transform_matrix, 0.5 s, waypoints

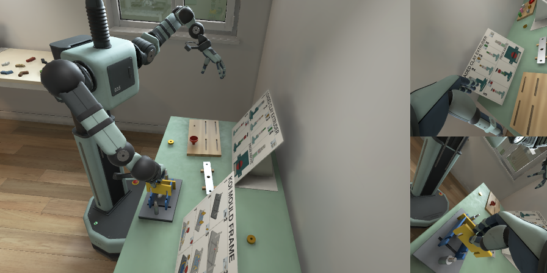R 446 -251 133, 0 2 -100, -29 96 2, 2, tips 13 35 104, 18 50 106, 3 50 105, -9 34 56. L 400 298 330, 0 0 -100, -100 0 0, 81, tips 13 10 103, 18 -89 104, 3 -89 105, -11 -90 102. Base. Camera 826 -723 792, -32 73 -60, 90 43 6
right matrix: -0.958 -0.286 0.001 0.446 -0.286 0.958 0.017 -0.251 -0.005 0.016 -1.000 0.133; gripper: 0.002; thumb: 0.013 0.035 0.104; index: 0.018 0.050 0.106; middle: 0.003 0.050 0.105; ring: -0.009 0.034 0.056
left matrix: 0.000 -1.000 -0.001 0.400 -1.000 0.000 0.001 0.298 -0.001 0.001 -1.000 0.330; gripper: 0.081; thumb: 0.013 0.010 0.103; index: 0.018 -0.089 0.104; middle: 0.003 -0.089 0.105; ring: -0.011 -0.090 0.102
base: 0.000 0.000 0.000

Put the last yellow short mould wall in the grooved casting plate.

right matrix: -0.944 -0.329 -0.007 0.445 -0.329 0.944 0.023 -0.253 -0.001 0.024 -1.000 0.122; gripper: 0.000; thumb: 0.012 0.041 0.102; index: 0.018 0.046 0.105; middle: 0.003 0.047 0.104
left matrix: 0.000 -1.000 -0.002 0.401 -1.000 0.000 0.001 0.298 -0.001 0.002 -1.000 0.330
